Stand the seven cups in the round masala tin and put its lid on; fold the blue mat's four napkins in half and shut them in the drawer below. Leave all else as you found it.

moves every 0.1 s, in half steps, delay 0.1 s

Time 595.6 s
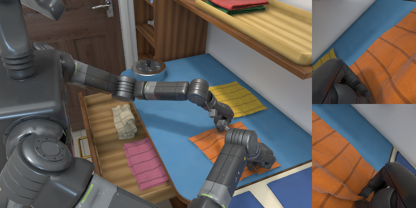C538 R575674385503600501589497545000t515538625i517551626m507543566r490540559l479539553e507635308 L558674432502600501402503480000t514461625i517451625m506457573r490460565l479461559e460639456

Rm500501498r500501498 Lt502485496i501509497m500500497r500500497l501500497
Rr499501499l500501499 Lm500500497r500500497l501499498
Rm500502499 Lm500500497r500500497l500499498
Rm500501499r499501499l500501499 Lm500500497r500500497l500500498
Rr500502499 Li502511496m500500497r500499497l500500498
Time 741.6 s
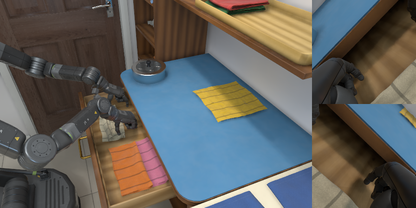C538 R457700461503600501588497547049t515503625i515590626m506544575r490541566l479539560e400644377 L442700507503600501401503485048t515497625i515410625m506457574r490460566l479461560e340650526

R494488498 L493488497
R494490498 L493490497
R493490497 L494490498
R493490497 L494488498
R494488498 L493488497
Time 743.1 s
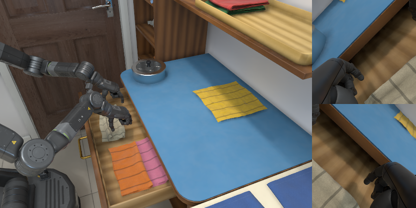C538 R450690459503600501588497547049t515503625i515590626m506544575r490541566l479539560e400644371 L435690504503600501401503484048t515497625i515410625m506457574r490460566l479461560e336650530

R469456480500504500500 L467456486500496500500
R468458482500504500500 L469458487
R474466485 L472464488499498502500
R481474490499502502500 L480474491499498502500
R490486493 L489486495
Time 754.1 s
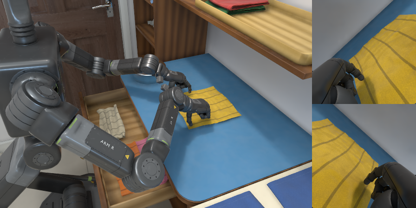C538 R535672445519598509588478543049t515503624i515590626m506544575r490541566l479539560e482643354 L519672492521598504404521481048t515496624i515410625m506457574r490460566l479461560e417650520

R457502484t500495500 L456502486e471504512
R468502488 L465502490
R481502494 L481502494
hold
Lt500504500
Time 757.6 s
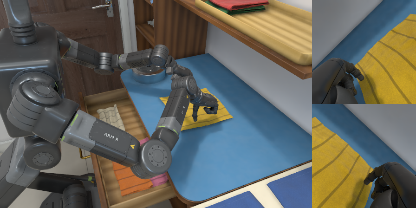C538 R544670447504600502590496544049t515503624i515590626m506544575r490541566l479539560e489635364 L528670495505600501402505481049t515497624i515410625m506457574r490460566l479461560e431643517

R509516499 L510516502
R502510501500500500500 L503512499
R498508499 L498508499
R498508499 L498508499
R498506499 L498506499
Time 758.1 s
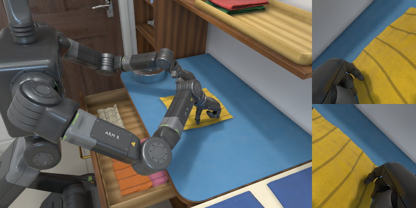C538 R546674447502600501590498544049t515503624i515590626m506544575r490541566l479539560e488636365 L530674495503600501402503481049t515497624i515410625m506457574r490460566l479461560e432643516

R498504499 L498504499
hold
Lt500499501
Lt501499501
hold
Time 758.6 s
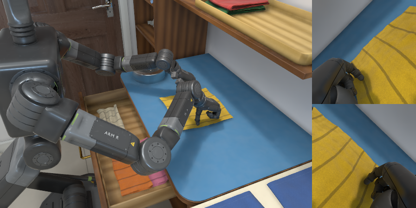C538 R546675447502600501590498544049t515503624i515590626m506544575r490541566l479539560e488636365 L530675495502600501402502481049t515497625i515410625m506457574r490460566l479461560e432643516

Rt501503500i500498500 Lt501497500i500503500
R500502500t501508500i500493500 L500502500t500491500i500508500
R502502501t501512500i500489500 L502502501t500489500i500512500
R504502500t501513500i500489500 L504502502t500492500i500512500
R506502501t501500500i500489500 L506502502t500501500i500512500
R508502501i500488500 L507502503t501502500i500512500
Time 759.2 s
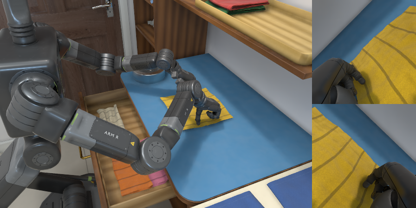C538 R546675448501600501590498544039t515507624i515578626m506544575r490541566l479539560e488636366 L530675495502600501402502481040t514495624i515423625m506457574r490460566l479461560e432643515

R508502501i500487500 L507502503i500512500
R506502501i500487500 L506502502i501512500
R504502500501502498500t500512500i501491498m500500499 L504502502502500496500t501481500i502513496m500500499r500500499l500500499
R503502499501502498500t501530497i503477491m500500497r500500498l500500498 L502502501t502464496i505526489m500500497r500500497l500500497
R503502499t502545491i506468483r500500497l501500497 L502502501t503451490i506532482
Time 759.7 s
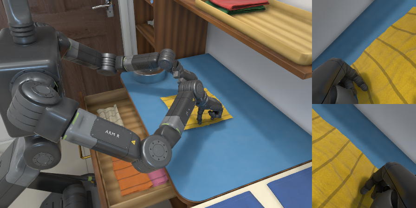C538 R548675448502600501590497544033t515505624i516562625m506544574r490541566l479539560e489636367 L532674496503600501402503481032t515497624i517442624m506457574r490460565l479461559e433642515

R506502501501500498500t503544489i506471485m500500497 L506504502t503458489i504524487m500500497r500500497l501500497
R508500501t499493502i497516507m500500502r500500502l500500502 L507500503499500497500t499509503i496479510m500500503r500500503l500500502
Rt500503501i498510506m500500502r500500502l500500502 Lt499506503i496482509m500500503
R502500501501500498500t502519494i501496499m500500499r500500499l500501499 L500498500t500490498i499497503m500500501r500499501l500500501
Rt504533486i506473485m500500497l501500497 Lt502473489i505525487m500500497r500500497l500500497
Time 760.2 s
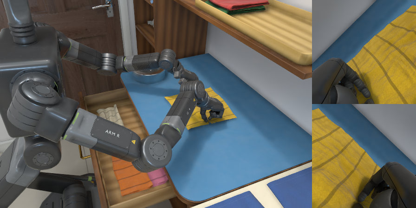C538 R549675449503600502590497544004t516530623i517554623m507544573r490540565l479539559e489636367 L534675496504600500402504481005t516470623i516443624m506457574r490460566l479461559e434642515

R498500499t503531486i505473485m500500497r500500497l501500497 Lt503467485i507532482l501500497
Rt500505500i499501501m500500502r500500502l500500502 Lt503477490i505522488m500500497r500500497
Rt501519494i502488495m500499500r499500500l500501500 Lt500507503i498488504m500500503r499500503l500500503
R498498499t502524491i503483491m500500497r499501498l500501498 Lt501502502i499493503
Rt501517495i502488495m500500497r500500497 Lt500505503i498489503
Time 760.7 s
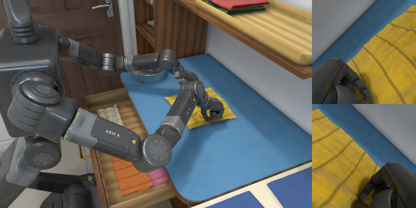C538 R549675449503600502590496544000t515536623i517551623m507544571r490540563l479540557e489636367 L534675496504600501402504481000t515462622i517449623m507457572r490460564l479461557e433642515

Rt501512496i501492497m500500497r500500497 Lt500505503i499495502
Rt501510497i501493498m500500497r500501497l500500498 L500500500t500499502i500501501
R503500499t501509497i501494498r500501497l500500498 Lt500498501
R504500500501500498500t501509498m500500497l500501498 L502502501t500496500i501505500
R504500500t501509498i501495499m500500497r500501498l500501498 L504502502501500498500t500495500i501505500
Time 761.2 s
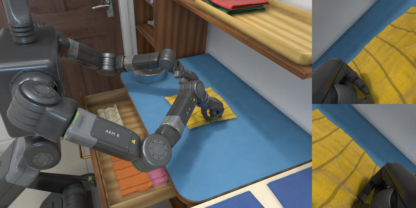C538 R550675449504600502590496544000t515536623i517551623m507544566r490541558l479540553e489635368 L534674497504600500402504481000t515462625i516445625m507457574r490460566l479461559e434642515

R504500500t501508498i501496499r500501498 L506504502t500497500i501505500
R506500501501500498500m500501498 L506504502t500499500i501505499
R506500501t500509497i500495498r499501499l500501499 L506504502t500494498i500502499
R506500501 L506504502501500498500t500487497i500506498m500500499r500500499l500500499
R506500501501500498500 L505504504t501483496i501508497m500500497r500500497l501500497
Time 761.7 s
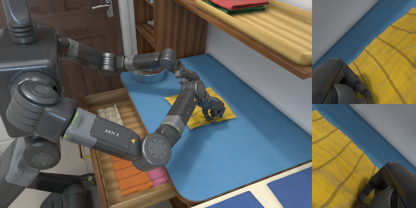C538 R551675449505600502590495544000t515536624i517551624m507545563r490543556l478542551e489635368 L535674497505600501402505481000t515464626i517452625m507457574r490460566l479461559e435642514

R506500501t501508498 L505504504t501484496i501508497
R506500501501500498500 L505504504501500498500t501484496m500500497r500500497
R506500501 L506504502m500500497r500500497l501500498
R504500500501500498500 L505504504502500496500t501484496i502509497m500500497l500500498
R504500500 L505504504t501484495m500500497r500500497l500500498
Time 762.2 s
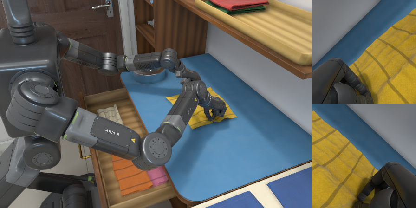C538 R552675450506600503590494544000t515536624i517551624m507545563r489543556l478542551e489635369 L537674497506600501402506481000t514462626i517452625m507457569r490460562l479461555e435641514

R504500500501500498500 L503504503m500500497r500499497l500500498
R506500501 L505504504m500500497l500499498
R504500500499500497500 Lm500500497r500499498l500499498
Lm500500497r500499498
Lm500499498l500499498
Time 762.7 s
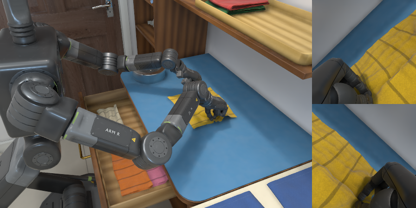C538 R554675450507600503590492544000t515536624i517551624m507545563r489543556l478542551e489635369 L538674498507600501402507481000t515460626i519451625m507457565r490459558l478460552e436641514

Lr500499499
Lm500499499r500499499l500499499
hold
Lr500499499
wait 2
R500498500 L500502500r499499500
R500496500 L500500500
R500494500 L499496502
R498490499 L499490502
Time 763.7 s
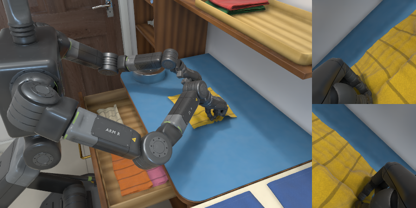C538 R554674450507600503590492544000t515537624i517551624m507545563r489543556l478542551e489635369 L538674498507600501402507481000t514460626i519451625m507455563r489457556l478458551e436641514

R498486499 L498486499
R498484499 L496486498
R498486499 L498488499
R498490499 L498490499
R498494499 L498492499
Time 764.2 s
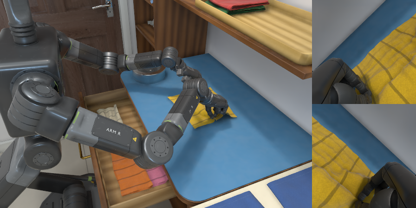C538 R554672450507600503590492544000t515537624i517551624m507545563r489543556l478542551e490634369 L538672498507600501402507481000t514459626i518450625m507455563r489457556l478458551e436641514

hold
Lt501497499i498500500m500500503r500501502l501501502
Lm500501506r501502505l501502505
Li499500500m500501508r501502506l501502506
Lt501495498i500502499r500501505
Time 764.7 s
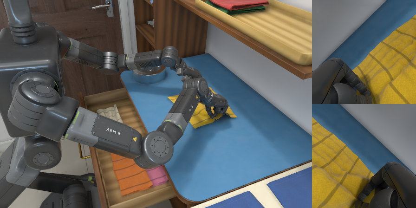C538 R554671450507600503590492544000t515537624i517551624m507545563r489543556l478542551e490634369 L538671498507600501402507481000t514460626i517449626m507456568r490459561l479460555e436640514

Li501503499
Lt501494498i501504499
Li501505499
Lt501503500i500496501
Lt501522501i498477502m500500502r500500502l500500502
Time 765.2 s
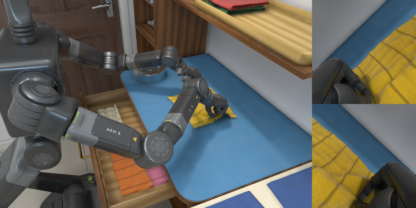C538 R554671450507600503590492544000t515537624i517551624m507545563r489543556l478542551e490634369 L538671498507600501402507481000t514460625i517448626m507456571r490459563l479461557e436640514

Lt501531500i498464501m500500503
L499496497499500502500t501533499i499469499r500500502
Lt500521498i499480497
Lt500510499i500492498r500501501
hold
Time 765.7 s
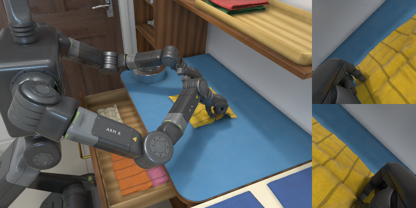C538 R554671450507600503590492544000t515537624i517551624m507545563r489543556l478542551e490634369 L538671498506600501402507481048t515496624i515410625m507456574r490459565l478461559e436640514

L498496499501500503500
hold
hold
L498498499499500502500
hold
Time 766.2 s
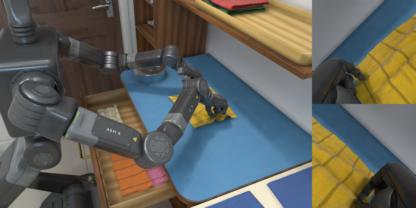C538 R554671450507600503590492544000t515537624i517551624m507545563r489543556l478542551e490634369 L538671498505600501402505481049t515497625i515410625m507456574r490460566l478461559e437640514

hold
L496498498499500502500
hold
L498496499
L498496499499500502500
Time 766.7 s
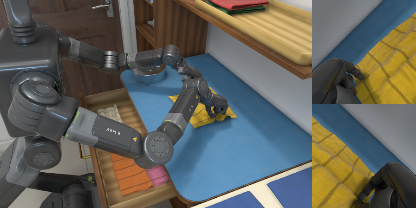C538 R554671450507600503590492544000t515537624i517551624m507545563r489543556l478542551e490634369 L538671498504600501402504481049t515497625i515410625m507456574r490460566l478461559e437639514

hold
hold
L498496499
L498496499501500503500
hold
hold
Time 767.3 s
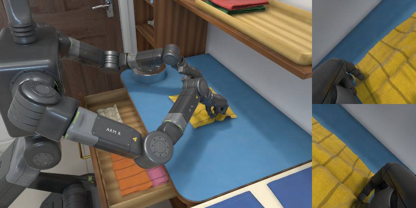C538 R554671450507600503590492544000t515537624i517551624m507545563r489543556l478542551e490634369 L537670498502600500402502481049t515497625i515410625m507456574r490460566l478461559e438639514

hold
L498500499
L498504499
L500510500
L501514498
L499514497
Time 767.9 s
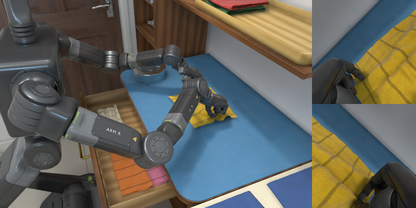C538 R554671450507600503590492544000t515537624i517551624m507545563r489543556l478542551e490634369 L538672498501600501402501481049t515497625i515410625m507456574r490460566l478461559e438639513

L498510499
L498506499
L498504499
L498502499
hold
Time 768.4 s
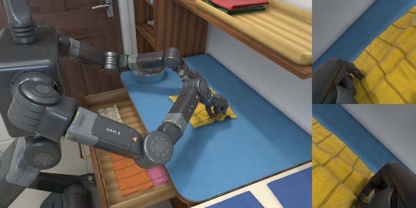C538 R554671450507600503590492544000t515537624i517551624m507545563r489543556l478542551e490634369 L538675498501600501402501481049t514497624i515410625m507456574r490460566l478461559e438640513

Lt501499500
hold
Lt501497500i500503500
Lt501492500i500509500
L502502501t501488500i500513500
L504502502i500512500
L506500502499500497500t501500500i500512500
L506500502t500502500i500512500
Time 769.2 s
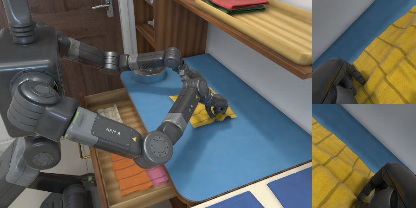C538 R554671450507600503590492544000t515537624i517551624m507545563r489543556l478542551e490634369 L538675498501600500402501481039t515493624i515423625m507456574r490460566l478461559e438639512

L506502502i500512500
L504500502502500496500i500512500
R498496499 L501502503t500488500i501508498
L501502503t501470497i503520492m500500497r500499498l501500498
L503502503t503455492i506529485r500500497
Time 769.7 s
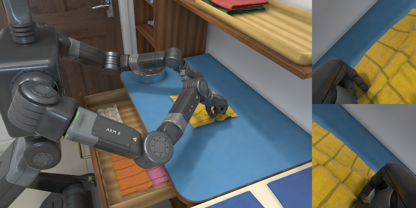C538 R554671450507600503590492544000t515537624i517551624m507545563r489543556l478542551e490634369 L540675498503600500402503481034t515496624i516439624m507456574r490460566l478461559e439639512

L507502503t504456489i506528485m500500497l501500497
L508500501500500496500t503470489i504520490m500500497r500500497
L504498502i503517492m500500497r500500497l501500498
L501498503t503473489i504518491m500500497l500500498
L503500503501500498500t503470488i504520489m500500497r500500497l500500498
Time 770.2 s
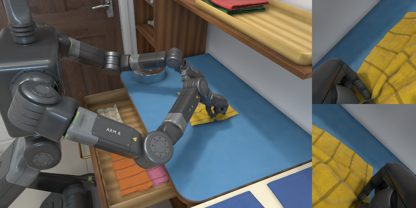C538 R554671450507600503590492544000t515537624i517551624m507545563r489543556l478542551e490634369 L542675499504600500402504481000t516470623i519458618m507456569r490460561l479461555e439639512

L506500502t503469487i504521489m500500497l500500498
L505500504t503472489i504518491m500500497r500499497l500499498
L505502504501500498500t502475492i503515494m500500497l500499498
L503502503t501480494i501508497r500499498
L503502503501498498500t501483496i501504499m500499498r500499498l500499498
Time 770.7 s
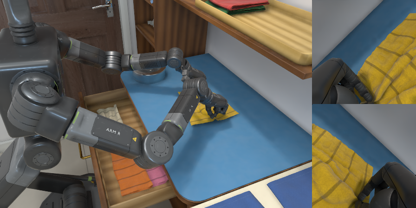C538 R554671450507600503590492544000t515537624i517551624m507545563r489543556l478542551e490634369 L543674499506600501402506482000t516474624i519462620m507456564r490459558l478460552e440638511

L503504503501498498500t500482497i500501500
L502504505502500496500t501485498i500498501r500499499l500499499
L504504506t501488498i500498501m500500501r499499500l500500501
L504506506t501490498i499497501m500500502r499499502l501500502
Lt501491498i499496501m500501504r500500503l501501503
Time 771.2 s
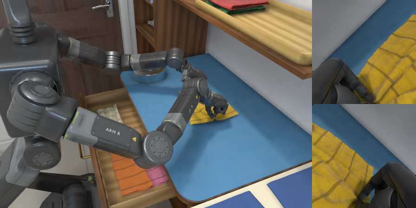C538 R554671450507600503590492544000t515537624i517551624m507545563r489543556l478542551e490634369 L545674500507600501402508481001t514473625i519460622m507455563r490458556l478459551e441638511

Lt501492499m500501504r500501504l501501503
Lt501492499i499496502m500501504r500501503l500501503
Li499495502m500500504r500501503l500501503
Lt501491498i500497501r500500503
L501506503t501487497i500502499m500500501r500500501
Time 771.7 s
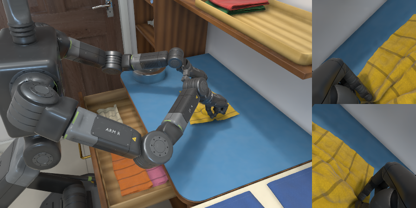C538 R554671450507600503590492544000t515537624i517551624m507545563r489543556l478542551e490634369 L545674500507600501402507481001t515473625i518457623m507457569r490459562l478460556e441638511

L503504503t501486496i501504498m500500497r500499498l501499498
L503504503t501486497
L503502503m500500497r500500497
Lm500500497r500499497l500500498
Lm500500497l500500498
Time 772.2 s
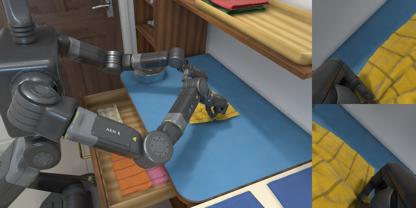C538 R554671450507600503590492544000t515537624i517551624m507545563r489543556l478542551e490634369 L546674500507600501402507481000t515471625i519457623m507456567r490459560l479459554e441637510

Lr500499497
Lm500499498l500499498
hold
hold
R498496499 L499498502
R498492499 L497494501
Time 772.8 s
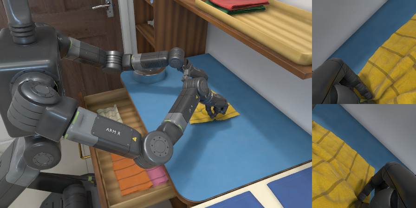C538 R554671450507600503590492544000t515537624i517551624m507545563r489543556l478542551e490634369 L546674500507600501402508481000t515470625i519456623m507455563r490458556l478458551e441638510

R500486500 L496486498r499499499
R500484500 L494478498
R498482499 L494474498
R496480498 L494474498
R496478498 L494472498
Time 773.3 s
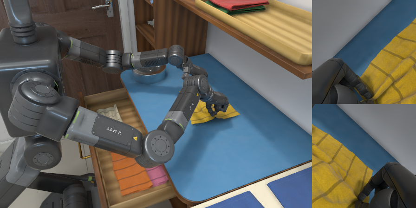C538 R554667450507600503590492544000t515537624i517551624m507545563r489543556l478542551e491633369 L545670500508600501402508481000t515469625i519456623m507455563r489457556l478458551e441637511

R496474500 L491468496
R496470498 L487466494
R494466498 L485462494
R494464498 L483460493
R494464499 L483460495
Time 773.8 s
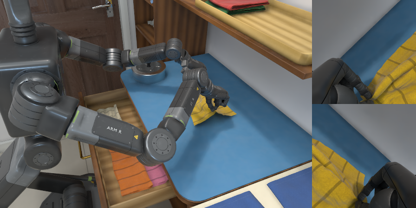C538 R553660450507600503590492544000t515537624i517551624m507545563r489543556l478542551e492630368 L542660499508600501402508481000t515469625i519456623m507455563r489457556l478458551e441635514

R490464498 L481460494
R483462495 L477460492e496490515
R478460491 L472460490
R472458490e508486486 L465458490
R470460489 L464458487
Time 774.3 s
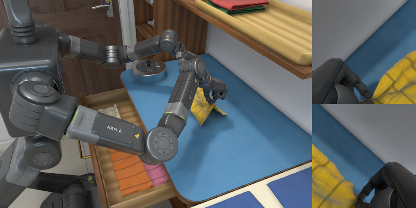C538 R548650448507600503590492544000t515537624i517551624m507545563r489543556l478542551e494627366 L535650497508600501402508481000t515469625i519456623m507455563r489457556l478458551e439634518

R470460489499500502500 L464458487
R470458489 L464458487
R470460489 L465460490
R475470492 L473468491499500502500
R483480495 L483478493
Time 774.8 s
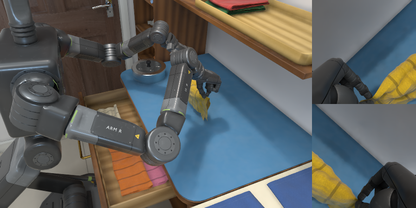C538 R541640446507600503590493544000t515537624i517551624m507545563r489543556l478542551e495625364 L527640494508600501402508481000t515469625i519456623m507455563r489457556l478458551e438633520

R493488497 L491488496
hold
hold
hold
hold
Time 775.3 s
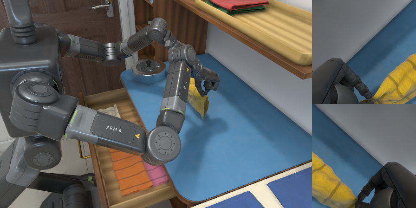C538 R540639446506600503590493544000t515537624i517551624m507545563r489543556l478542551e495624364 L526639494507600501402507481000t515469625i519456623m507455563r489457556l478458551e438632520

hold
hold
R497496501
hold
hold
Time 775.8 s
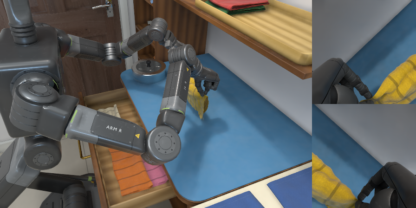C538 R540639446507600503590493544000t515537624i517551624m507545563r489543556l478542551e495624364 L526639494507600501402507481000t515469625i519456623m507455563r489457556l478458551e438632520

hold
hold
hold
hold
hold
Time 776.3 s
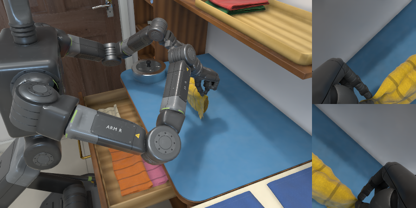C538 R540639446507600503590493544000t515537624i517551624m507545563r489543556l478542551e495624364 L526639494507600501402507481000t515469625i519456623m507455563r489457556l478458551e438632520

B497498500
B489495500
B478490500
R492494492 B468486501
B459482501
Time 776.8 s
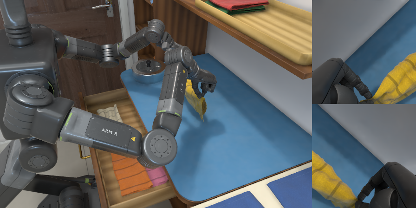C538 R533639440506600502590493544000t515537624i517551624m507545563r489543556l478542551e488624357 L519639488507600501402507481000t515469625i519456623m507455563r489457556l478458551e431632514

B453478501
B447476500
B443474501
B440473501
B441473501
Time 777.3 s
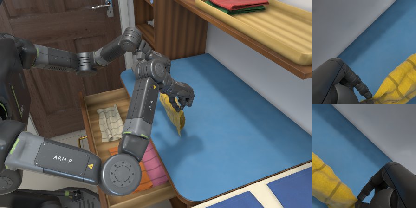C538 R509639418507600503589493544000t515537624i517551624m507545563r489543556l478542551e465624336 L495639466507600501402507481000t515469625i519456623m507455563r489457556l478458551e407632492

B442473501
B445475501
B450477500
B456480500
B464484501
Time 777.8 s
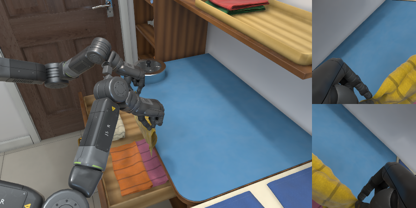C538 R486639396507600503589493544000t515537624i517551624m507545563r489543556l478542551e441624315 L471639444507600501402507481000t515469625i519456623m507455563r489457556l478458551e383632470

B473488501
B482492500
hold
hold
hold
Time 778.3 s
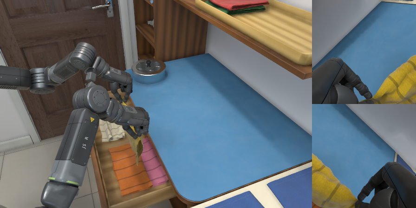C538 R479639390507600503589493544000t515537624i517551624m507545563r489543556l478542551e435624309 L464639438507600501402508480000t515469625i519456623m507455563r489457556l478458551e377632464

hold
hold
hold
hold
hold
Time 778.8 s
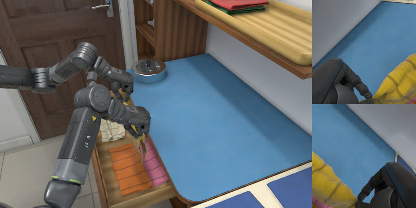C538 R479639391507600503589493544000t515537624i517551624m507545563r489543556l478542551e435624309 L464639438507600501402507480000t515469625i519455623m507455563r489457556l478458551e377632465

hold
hold
hold
hold
hold
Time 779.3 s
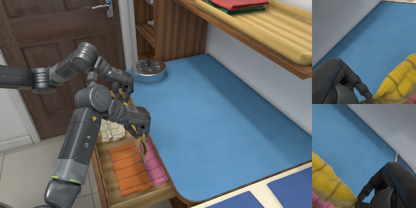C538 R479639391507600503589493544000t515537624i517551624m507545563r489543556l478542551e435624309 L465639439507600501402507480000t515469625i519456623m507455563r489457556l478458551e377632465

hold
L498500499
R491504496 L491504496
R483512493 L483512495
R472524490499500502500 L472522490499500502500
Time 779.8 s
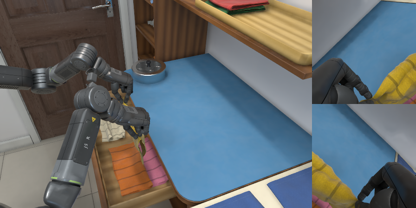C538 R478640390507600503589493544000t515537624i517551624m507545563r489543556l478542551e434625308 L463640438507600501402507481000t515469625i519456623m507455563r489457556l478458551e375634465

R464532487 L464530487
R461536485499502502500 L461536485499500502500
R459536485499502502500 L460536487501502503500
R458538486 L462536488
R460538487499500502500 L461536485499500502500
